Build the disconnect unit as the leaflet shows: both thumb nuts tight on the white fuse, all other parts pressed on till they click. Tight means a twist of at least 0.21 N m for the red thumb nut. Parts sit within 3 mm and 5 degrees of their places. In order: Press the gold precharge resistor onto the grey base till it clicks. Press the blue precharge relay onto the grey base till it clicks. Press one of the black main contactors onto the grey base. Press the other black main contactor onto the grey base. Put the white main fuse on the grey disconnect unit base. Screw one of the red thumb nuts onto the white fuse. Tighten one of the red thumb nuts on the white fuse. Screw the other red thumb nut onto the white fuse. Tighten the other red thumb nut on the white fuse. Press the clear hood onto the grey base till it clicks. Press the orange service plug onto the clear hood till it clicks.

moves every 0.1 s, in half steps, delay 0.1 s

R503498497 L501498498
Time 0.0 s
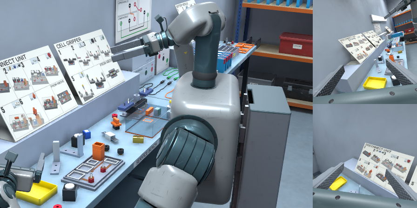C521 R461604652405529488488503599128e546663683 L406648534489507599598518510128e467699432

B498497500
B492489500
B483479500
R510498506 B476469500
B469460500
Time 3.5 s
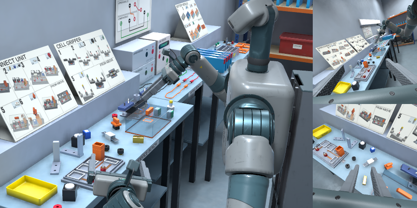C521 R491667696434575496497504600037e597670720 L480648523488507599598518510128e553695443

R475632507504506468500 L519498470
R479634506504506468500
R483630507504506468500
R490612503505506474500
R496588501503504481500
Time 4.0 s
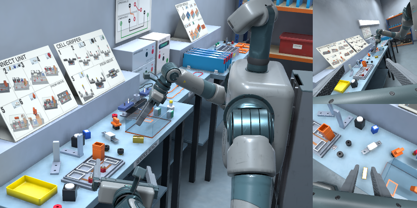C521 R486696697454589500502501600037e591670721 L482648520489507599598518510128e556695442

R500554500501502489500
hold
hold
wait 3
R502496499
hold
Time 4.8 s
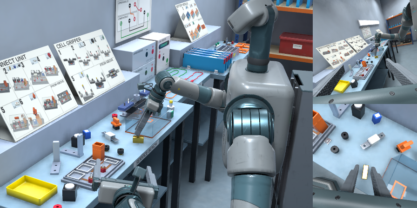C521 R486703697458591501503500600037e590672720 L482648520489507599598518510128e556695442

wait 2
R505516503501500498500
R508534506
R510546506
R507542502 L504498499
R504526499
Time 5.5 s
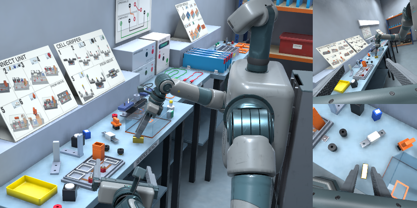C521 R487709698460591502503500600037e592674719 L482648520489507599598518510128e556695442

hold
hold
hold
R502498499500500500463
hold
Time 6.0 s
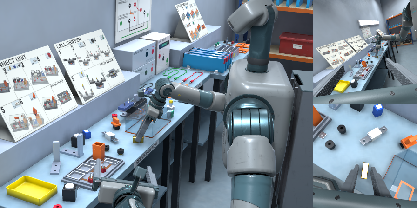C521 R487711698460591502503500600029e592674718 L482648519489507599598518510128e556695442

hold
hold
R499494498
R494472487500504500500
R488450472500506500500
R476442444500512500500e425516491
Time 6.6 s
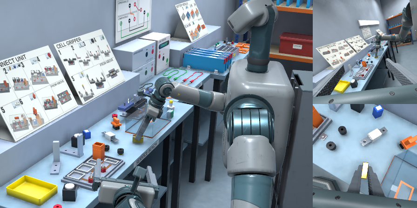C521 R486708696460591502505500600017e589674719 L482648520489507599598518510128e556695442

R465450418500516500500e399518488
R456464398498518501500e381506491
R452476393500520500500e375490497
R452488391498520501500e373484491
R453494390498520501500e370486480
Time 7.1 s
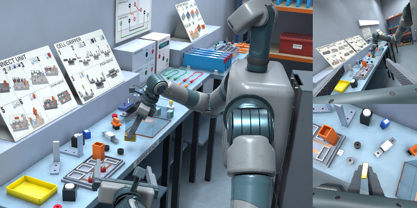C521 R476701676461592508519499598017e565675717 L482648519489507599598518510128e556695442

R453498388498520501500e367486470
R453498390498520501500e367484460
R452502391498520501500e367480453
R455506394498518501500e374476447
R463512411500518500500e396478452
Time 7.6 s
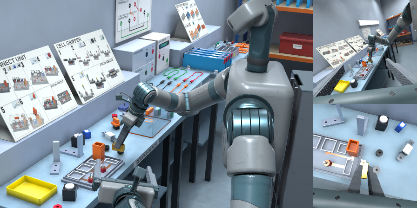C521 R466702652462592514534500594017e536671708 L482648519489507599598518510128e556695442

R473516433500516500500e424484458
R486514462e458492476
Re483496490
hold
R502498499
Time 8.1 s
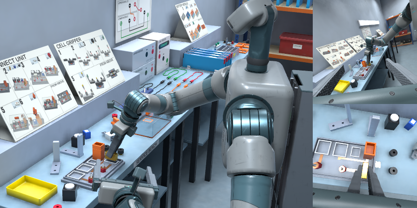C521 R462704643463592517540499591017e526669702 L482648519489507599598518510128e556695442

hold
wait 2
R502498501
R503500503
hold
hold
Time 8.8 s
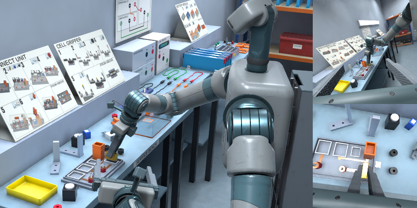C521 R462704643463592516540500592017e526669702 L482648519489507599598518510128e556695442

hold
R502504501e501496504
R502510501499502502500e502492508
R502514501e503488512
R502518501e503488510
R502520501e501486510
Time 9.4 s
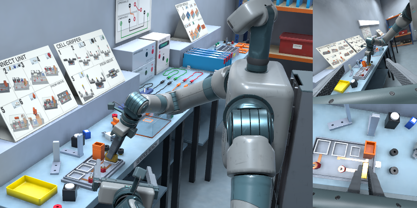C521 R462706643463591516541500591017e526667704 L482648519489507599598518510128e556695442

R502524501e500488508
R502526501e500488508
R502528501e502492506
R502522501e501494504
R502518501
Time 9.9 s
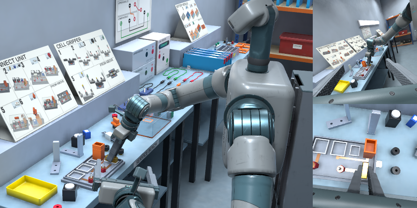C521 R462709643462591517541501591017e526665706 L482648519489507599598518510128e556695442

R502508501
R502498501e493486504
R502494501e491482505
hold
hold
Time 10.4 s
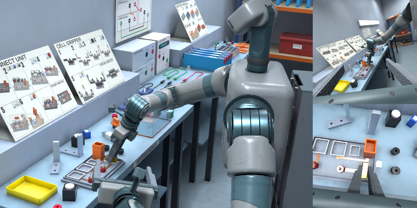C521 R462709643463591516541500591017e525662707 L482648519489507599598518510128e556695442

hold
hold
R502496501500500500531
hold
hold
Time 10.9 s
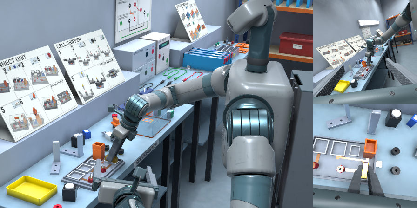C521 R462708644463591516541501591043e525662707 L482648519489507599598518510128e556695442

hold
R502494499
R499466504500498500500e484462511
R495434512500496500500e479434520
R484412533501484496500
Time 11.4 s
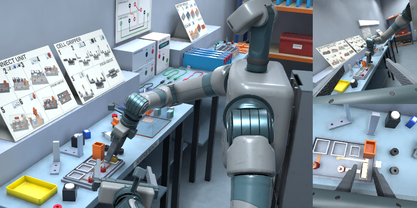C521 R461703644462591516540501592048e523657709 L482648519489507599598518510128e556695442

R475410552502470491500
R462426575501460489500
R454444589500456492500
R448466599498456492500
R444480606498456494500
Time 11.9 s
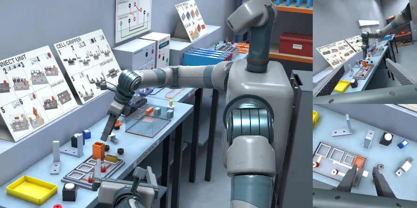C521 R454690657465593508517498598048e527643717 L482648519489507599598518510128e556695442

R444490606499454496500e543478530
R444494606499454496500e532486520
R444498606499454498500
R444502606499454498500
R444510606500454500500
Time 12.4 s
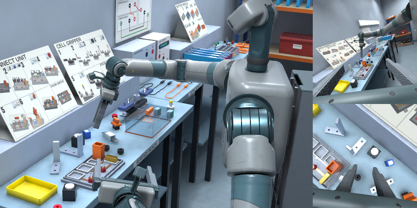C521 R440688683469595494479499598048e536637724 L482648519489507599598518510128e556695442

R445518604501454502500
R450538597499454502500
R457556584499456502500
R468568558501464502500
R482568534501474504500
